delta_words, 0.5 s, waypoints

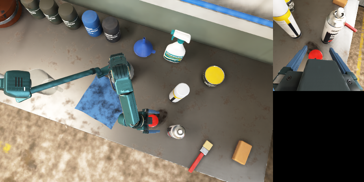R 110 910 41, 65 76 0, 0 0 -100, 80. Camera 1913, 1 98 21, 100 -1 0

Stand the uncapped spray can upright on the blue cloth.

R right 25 up 47 near 37 tipaway 1 cw 8 tipleft 18
